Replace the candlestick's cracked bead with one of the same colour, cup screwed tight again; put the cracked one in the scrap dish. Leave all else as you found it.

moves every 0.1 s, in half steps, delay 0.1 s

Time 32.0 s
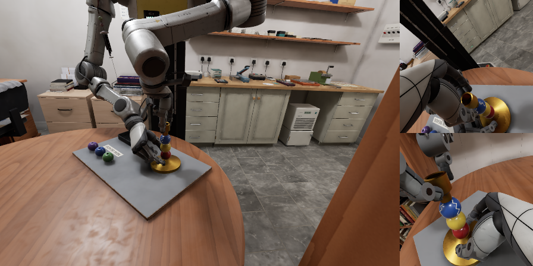C525 R474588383575566496492503400027t514521634i517580636m507547578r489544570e376537470 L476558383498600500490500400036t514475634i525423636m507423635r489456571e533471407

L499498503499608496500e442486491
L501498502499608498500
L501498502499608498500e472476493
L501500502499608498500
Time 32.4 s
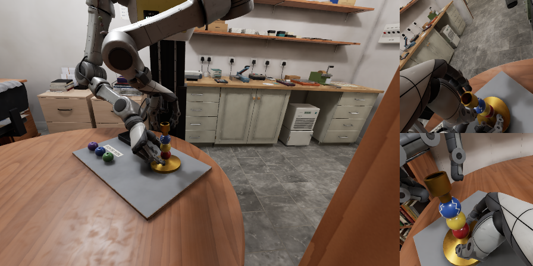C525 R474588383575566496492503400027t514521634i517580636m507547578r489544570e377538470 L476558383499600500422499437036t514475634i525423636m507423635r489456571e521467405

L501498502499580498500
L501498502499536498500
hold
hold
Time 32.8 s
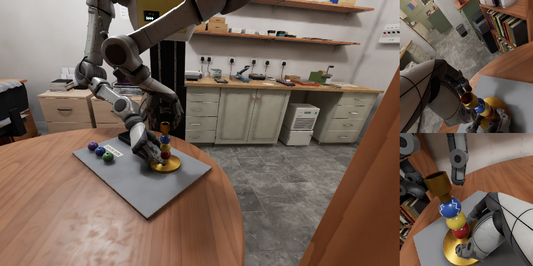C525 R474588383575566496492503400027t514521634i517580636m507547578r489544570e376538470 L476558383500600500402500479036t514475634i525423636m507423635r489456571e520463404

Lt500499500i500502500
Lt501496500i500505500m500504500
L501498502500498500500t501495500i500506500m500505500
Lt501495500i500506500m500505500
L503500501500496500500t501496500i500502499m500505500
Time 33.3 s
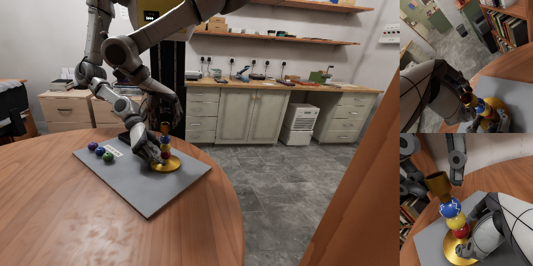C525 R474588383575566496492503400027t514521634i517580636m507547578r489544570e376538470 L476558383500600500402500478029t515472634i525427636m507427635r489456571e519463404

L503500501500494500500t501496500i500501499m500505500
L503500501500492500500t500501500m500505500
L503500501500482500500t500496499i500504499m500501499
L503500501500466500500t501489497i499507499m500503498r500500498
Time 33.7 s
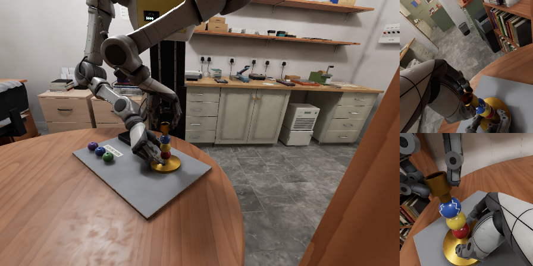C525 R474588383575566496492503400027t514521634i517580636m507547578r489544570e376538470 L476558384500600500403500474024t515470635i526428635m507431636r489456571e519463404

L503500501500436500500t501486497m500504498r500500497
L503498501498410501500t501487497r500500497e510518505
L503498503500398500500t501486496i499507498m500504498r500500497
L501500504501394502500t501484496i499508498m500505498r500500497
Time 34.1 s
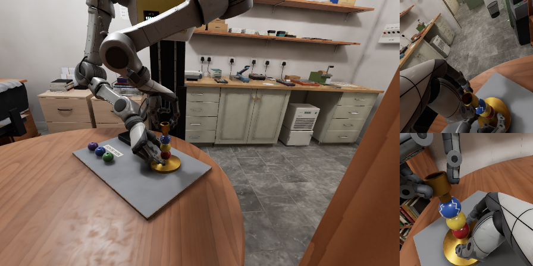C525 R474588383575566496492503400027t514521634i517580636m507547578r489544570e376538470 L476558384500600499424500435022t515469634i526430636m507432635r489456568e521466404

L501500504501394502500t502482495i499508498m500505498r500499497e545514508
L503498503501394502500t502481494r500499497
L501498504501394502500t502481494r500499497
L501498504501394502500t502482495r500499497e581506519
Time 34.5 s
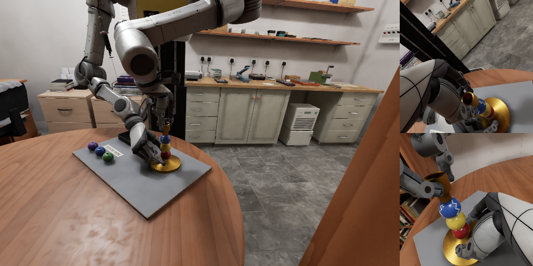C525 R474588383575566496492503400027t514520634i517580636m507547578r489544570e376538470 L476558383500600499493499400022t515470634i526431635m507433634r489455564e530469406

L501500504501394502500t502482495
L501500504501394502500t502481495r500499498
L501498504499394503500t502481495r500499499e595492535
L501500504499396503500t502481495
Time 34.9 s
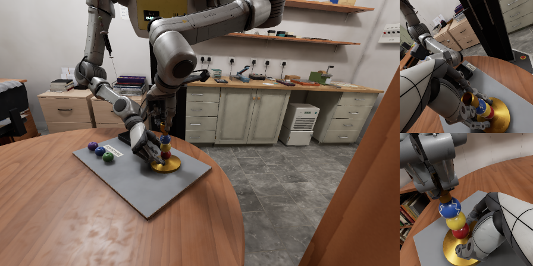C525 R474588383575566496492503400027t514520634i517580636m507547578r489544570e376538470 L476558383501600500566499425022t515470634i526431635m507433634r489454561e549470412

L499500504499408503500t502481495e566472526
L499500503499420503500t502481495
L499500503499426503500t502481494e538486518
L498500505499430503500t502481494i498508497e549538542
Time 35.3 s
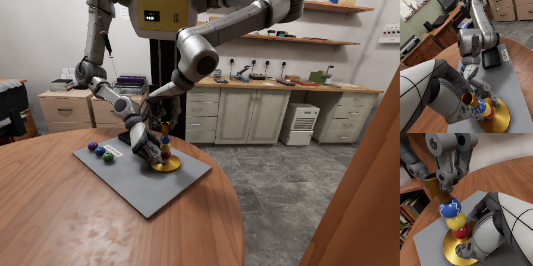C525 R474588383575566496492503400027t514520634i517580636m507547578r489544570e376537470 L476558383501600500599499484021t515469634i526431636m507433634r489454560e563464417

L496500508499432503500t502481494
L496500506499426503500t502482495
L496500506498414501500t502482495
L495500504496400501500t502482495i499508498
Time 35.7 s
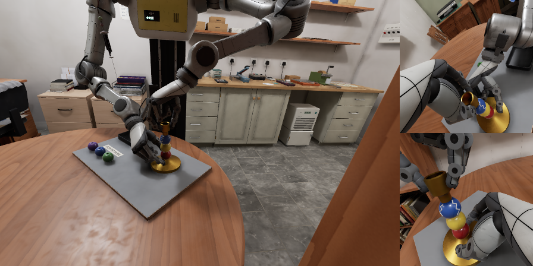C525 R474588383575566496492503400027t514520634i517580636m507547578r489544570e376537470 L476558383501600501593499536021t515469634i526431635m507433634r489454560e573477428

L495498504496394501500t502481494
L496498501496394501500t502482495
L496500501497394499500t502482495
L494498502497394499500t502482495e402590522
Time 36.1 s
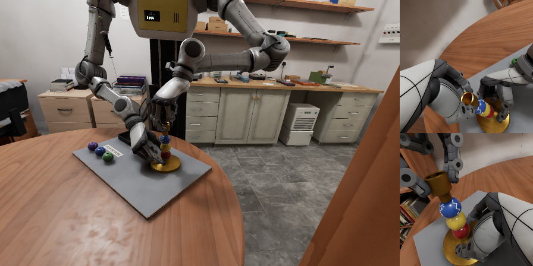C525 R474588383575566496492503400027t514521634i517580636m507547578r489544570e376537470 L477558383499600501542499591021t515469634i526431635m507433634r489454560e567505444

L496498499497394497500t502481495
L496498499499394496500t502481495
L496498501499392498500t502481495m500504499e369550506
L496498501499402496500t502481494e367544514
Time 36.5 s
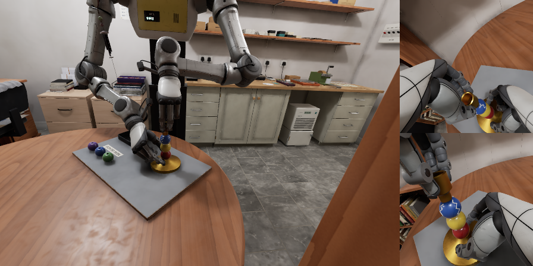C525 R474588383575566496492503400027t514521634i517580636m507547578r489544570e376538469 L477558383499600501466499594022t515470634i526431635m507433634r489454560e545522448

L498498501499442496500t502481494
Lt502481494
L499498498t502482494m500505498
Lt502482494
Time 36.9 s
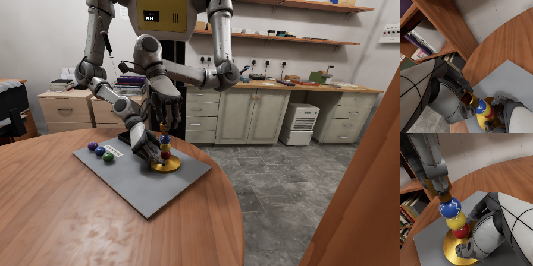C525 R474588383575566496492503400027t514521634i517580636m507547578r489544570e377538470 L476558383499600500427499569021t515469634i526430635m507432635r489454560e528528450

Lt501487497i499506499m500504499
L497498499t500496500i500502500m500501500
L496498501t500501500i500499500m500499500
L496498501500506500500
L496498501500510500500i500499500m500499500
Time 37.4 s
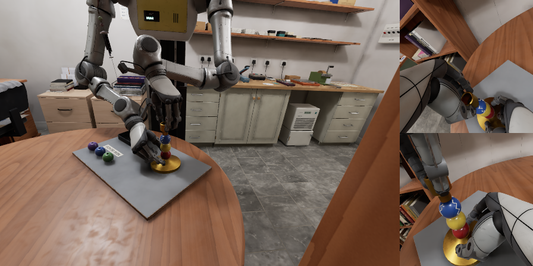C525 R474588383575566496492503400027t514521634i517580636m507547578r489544570e376538470 L476558383500600500427500569024t515470635i526429636m507431635r489454560e528528450

L496498501498520501500t500501500m500499500
L499498503498536501500t499503500i500497500m500497500
L501500502500566500500t499505500i499494499m500493499r500501504
L502500499500592500500m500494499r500501506
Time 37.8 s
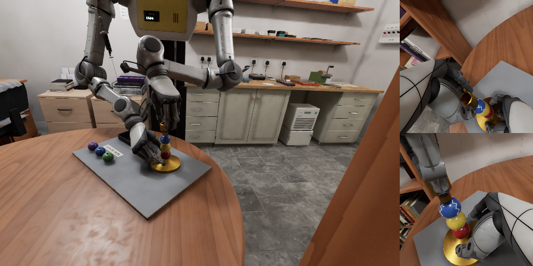C525 R474588383575566496492503400027t514521634i517580636m507547578r489544570e376538470 L476558384500600500439500579028t515471634i526427636m507428635r489454560e533527450

L502498499501602502500i500498500m500496500r500501506e622448491
L503498501501604502500m500500501r500501505
L503498501501606502500i500501500r500502505
L503498501501606502500e598408470
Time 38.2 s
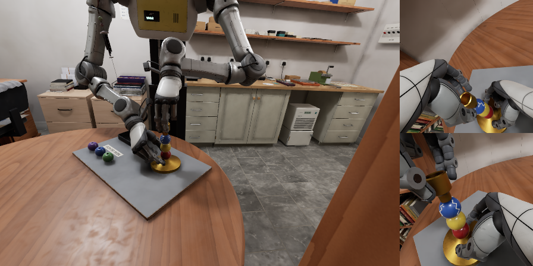C525 R474588383575566496492503400027t514521634i517580636m507547578r489544570e376538470 L476558384501600500507500600036t514475634i526423635m507422635r489455568e556517449

L503498501501604504500
L502496499501604504500
L502496499501604504500
L501496497503600501500
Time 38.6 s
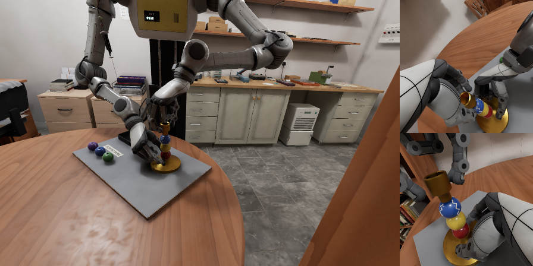C525 R474588383575566496492503400027t514521634i517580636m507547578r489544570e376538470 L476558384501600500575499566036t514475634i526423635m507423636r489457571e572496440

L501496496503590501500
L502494493503580501500
L502496495502580499500e448452448
L499494498502592499500
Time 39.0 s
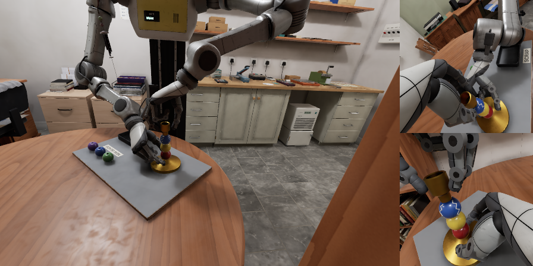C525 R474588383575566496492503400027t514520634i517580636m507547578r489544570e376538470 L476558383501600499600499504036t514475634i526423635m507423636r489457571e569468422

L495494504503602501500
L494494502503606501500
L496498501502606499500
L496498501502606499500e395504460
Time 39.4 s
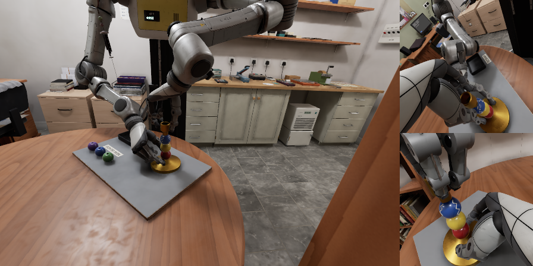C525 R474588383575566496492503400027t514520634i517580636m507547578r489544570e376537470 L477558383500600499578499437036t514475634i526423635m507423636r489457571e555471415

L496498501501608497500
L496496501501606496500
L499498503501606496500e405492478
L500498500501606497500
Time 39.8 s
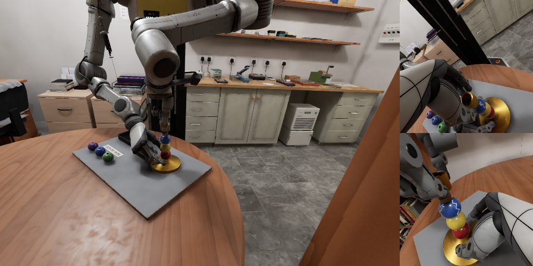C525 R474588383575566496492503400027t514520634i517580636m507547578r489544570e376538470 L476558383499600499511499401036t514475634i526423635m507423636r489457571e535472408

L498498501499606498500
L499498503499606496500e448486491
L501498502499606496500
L501498502499606498500
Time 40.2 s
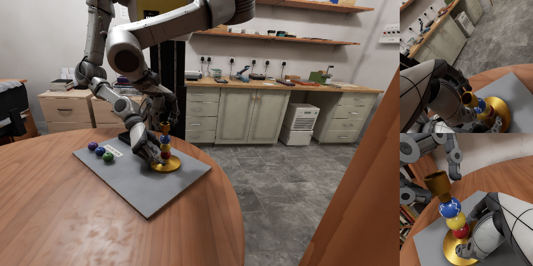C525 R474588383575566496492503400027t514520634i517580636m507547578r489544570e376537470 L476558383499600500438499422036t514475634i526423635m507423636r489457571e523469405

L499498503499590498500e487478494
L501498502499550498500
hold
hold
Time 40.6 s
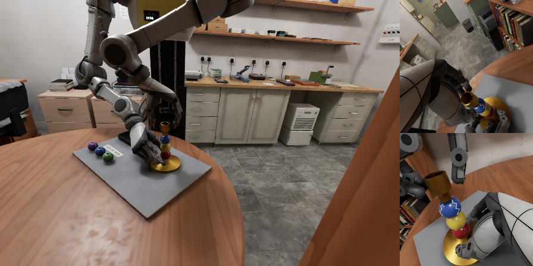C525 R474588383575566496492503400027t514521634i517580636m507547578r489544570e376538470 L476558384500600500404500471036t514475634i526423635m507423636r489457571e520465404

hold
Lt500497500i500502500m500503500
L501498502500498500500t501495500i500504500m500505500
Li500504500m500505500
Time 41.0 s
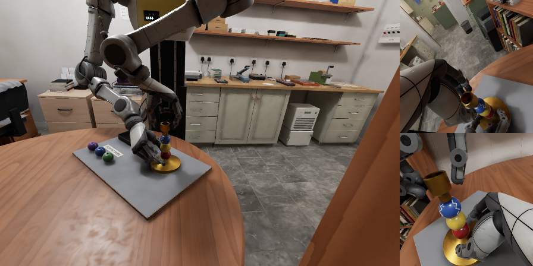C525 R474588383575566496492503400027t514521634i517580636m507547578r489544570e376538470 L476558383500600500404500471033t515474634i526424635m507425636r489457571e520465404

L503500501500498500500t501496500i500504500m500505500
L504500501500496500500t501496500i500504500m500505500
L504500501500492500500t500499500i500499500m500506500
L503500501500480500500i499500500m500501500
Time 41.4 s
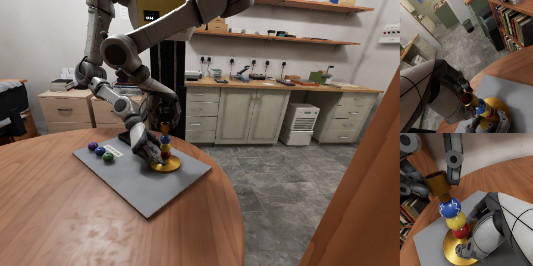C525 R474588383575566496492503400027t514521634i517580636m507547578r489544570e376538470 L476558384500600500405500469024t515470634i526429635m507431636r489457571e520465404

L503500501500466500500t501492498i499503499m500503498r500500499
L503500501498438501500t501486496i499506498m500505497r500500497
L501498502498410501500t501489497i500504499m500504498
L503498501500398500500t501488497i500504499m500504498r500500497e522520507
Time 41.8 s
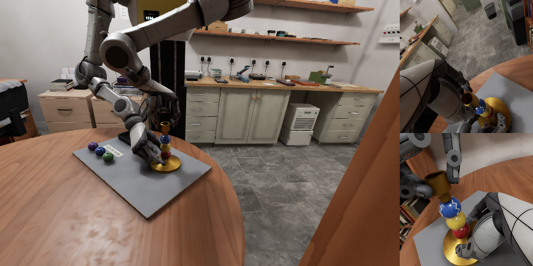C525 R474588383575566496492503400027t514521634i517580636m507547578r489544570e377538470 L476558384500600499422500437022t515469634i525430635m507432635r489457569e521467405

L503498503501396502500t501486496i500505499m500505498r500500497
L503498503501394502500t501484496i499506499m500506498r500500497e549510508
L503498503501394502500t502482495i499506499r500499497
L501498504501396502500t502482495r500499497
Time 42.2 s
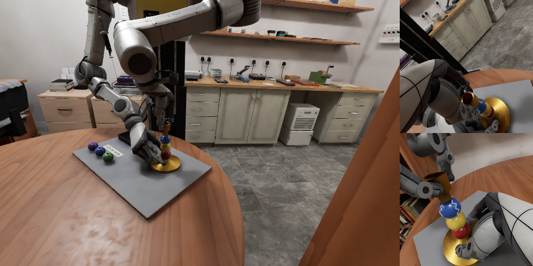C525 R474588383575566496492503400027t514520634i517580636m507547578r489544570e376538470 L476558383500600499488499401022t515469634i526430635m507433635r489457565e528471406

L501498504501396502500t502482495r500499497e581506520
L501498504501394502500t502482495r500499497
L501498504501394502500t502482495r500499498
L501500504501394502500t502482495r500498499e591494536
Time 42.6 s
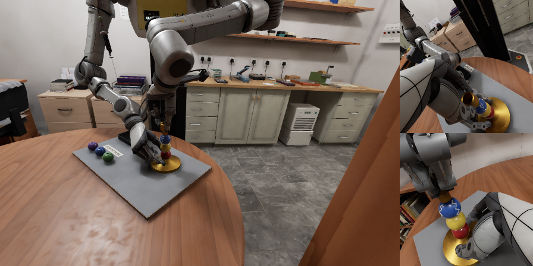C525 R474588383575566496492503400027t514520634i517580636m507547578r489544570e376538470 L476558383501600499561499421022t515470634i525431635m507433635r489455561e546472411

L501500504499396503500t502482495
L501500504499404503500t502482495
L501500504499412503500t502482495
L499500504499416503500t502482495i499506498e554530547
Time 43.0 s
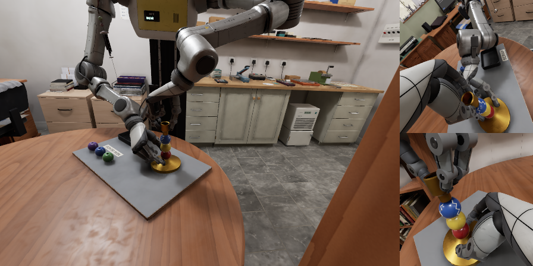C525 R474588383575566496492503400027t514520634i517580636m507547578r489544570e376538470 L476558383502600500599498483021t515469634i526430635m507433635r489453561e563469418

L496500506499418503500t502483495
L496500506499416503500t502483495e536612579
L496500506497408503500t502483495
L495498504496400501500t502483495
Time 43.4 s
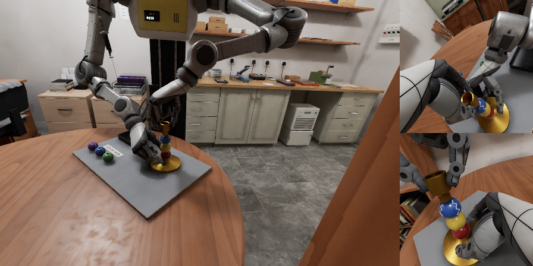C525 R474588383575566496492503400027t514520634i517580636m507547578r489544570e376537470 L476558383501600501590498544021t515469634i525430635m507433635r489453561e573481430

L495498504496394501500t502482495
L494500502496394501500t502482495
L494498502498394501500t502482495e416600538
L496498501497394499500t502483495
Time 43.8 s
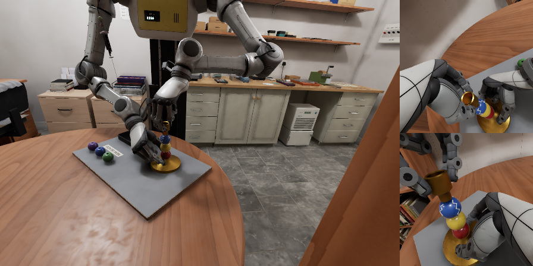C525 R474588383575566496492503400027t514521634i517580636m507547578r489544570e376537470 L476557383499600501534499594021t515469634i525430635m507433635r489453561e566508446

L496500501497394497500t502483495e386572514
L498500501499396498500t502483495
L498500501499396498500t502483495
L498498501499402496500t502483495
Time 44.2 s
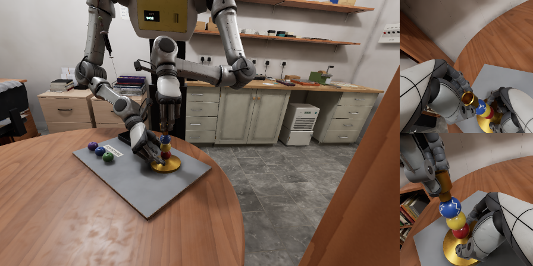C525 R474588383575566496492503400027t514521634i517580636m507547578r489544570e376537469 L477557383498600501458499591021t515469634i525430635m507433635r489453561e544524450

L496494501499438496500t502483495e407522507
L498492501499476496500t502483495e449514511
L500492500t502483495e477508508
Lt502483495e492502503
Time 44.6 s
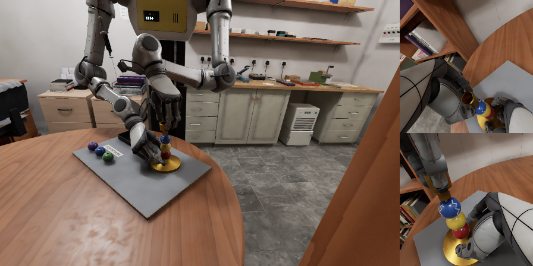C525 R474588383575566496492503400027t514520634i517580636m507547578r489544570e376538469 L476557383500600500427500568021t515468634i525430635m507433635r489453561e525530453

Lt501489497i499505499m499504499r500500499
L500498500t501489497
L500496500t501489497
R501508502t500501500i499501500m500500501 L500488500t501489497e479510514
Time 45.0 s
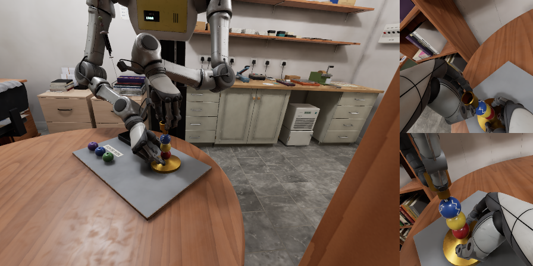C525 R474588383575566496492503400027t514520634i517580636m507547578r489544570e376538469 L476556383500600500427500569022t515468634i525429635m506432635r489453560e524530453

R501504502t500499500i499502500r500500501 L500478500500504500500e463516528
R499500503t499498500i499504500m500500501 L501472502500514500500t501488497i499507498e485510518
R499496503m500500501r500500501 L503468501500530500500t501489497i499506498
R501492502t499497500i499504500 L506462492500558500500t501488497i499507498m500505498
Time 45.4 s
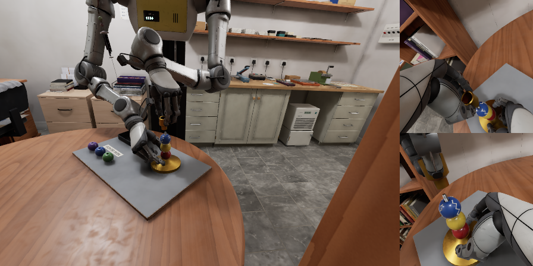C525 R474588383574567496492503400029t513519634i516582636m507547580r489544571e376537469 L476552383500600500433500574022t515468634i525429635m506432636r489453560e520532457

R503486501499500503500i500501500 L510460480500584500500t501486496i499508498m500506497e600474478
R503474501499500504500t500499500 L515474465499598503500t501484495m500507497e622460474
R503464501499500509500 L519492451501602502500t501484495e626446473
R503460501500500511500t500501500 L520500447501602502500t501484496i499509498m500506498e619434469
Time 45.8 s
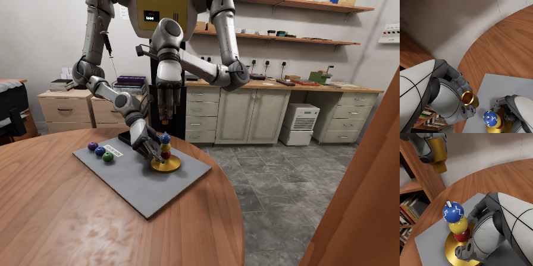C525 R474584383573569496491503400032t513517634i516584636m507547580r489544571e375537468 L478546377501600500489500599021t516468634i525429635m506432635r489453560e538527453

R503456501500500511500 L520500447499600503500t501485496e608422463
R503454501500498511500 L520500447499600504500t501485495e592410453
R501456502498498511500 L521500446501602504500t501485495i499509497e571398442
R501458502497500510500 L522498448501600504500t501485495e544394432
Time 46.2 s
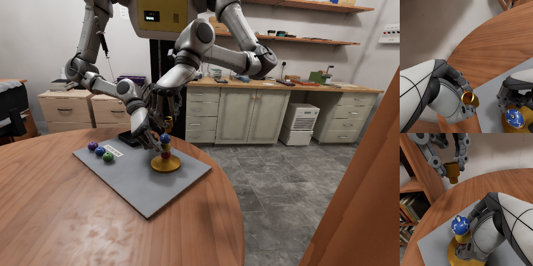C525 R475575383567574495492501400031t513518634i516584636m507547580r489544571e371534463 L482547365502600501560498580021t516468634i525429636m506432635r489453560e560511444

R503464501499500509500 L520498453499596504500t501485495e513402428
R501478502 L514496461499578504500t501485496
L510494473499556503500t501485496
L504494488501532502500t501485496
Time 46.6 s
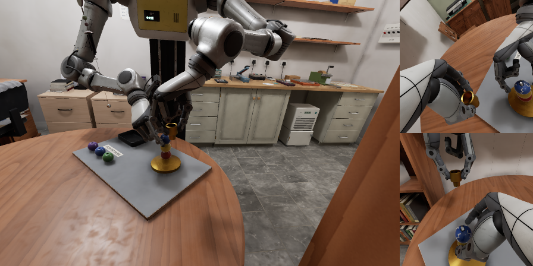C525 R475569383563578495492500400031t513518634i516584636m507547580r489544571e370532459 L486548356501600500596499528021t516468634i525429635m506432635r489453560e565492430

Lt501484496
Lt501487497i499507498m500505498
Lt500490497i499506498m500504498
R500498500 Lt500490497
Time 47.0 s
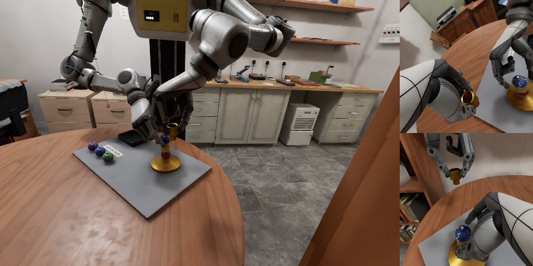C525 R475569383563578495492500400031t513518634i516584636m507547580r489544571e370532459 L486547355500600500598500519021t515468634i525429635m507432635r489453560e563489427

Lt500489497
Lt500489497i499506499
R500496500 L497498503t500489497
Lt500489498
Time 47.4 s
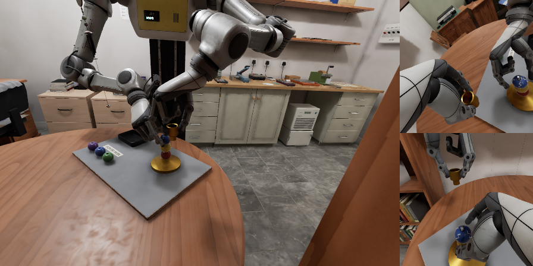C525 R475569383563578495492500400031t513518634i516584636m507547580r489544571e370532458 L486547354500600500598500519022t515468634i525429635m507432635r489453560e563489427

Lt500489497m500504499
Lt500489497
Lt500489497
Rt500503500i500496500 L499498503t500490497
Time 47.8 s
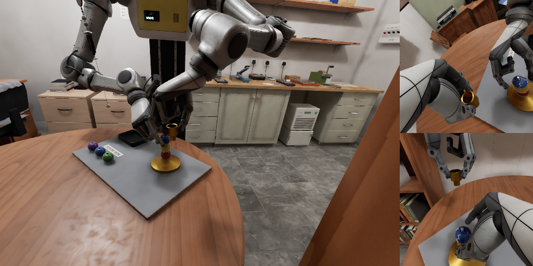C525 R475569383563578495492500400031t513518634i516584636m507547580r489544571e370532458 L486547355500600500598500519022t515468634i525429635m507432635r489453560e563489427

Rt501505500i500494500 Lt500490497
Ri500494500 Lt500490497
Rt501504500i500494500 Lt500490497
Rt501504500i500494500 Lt500490497
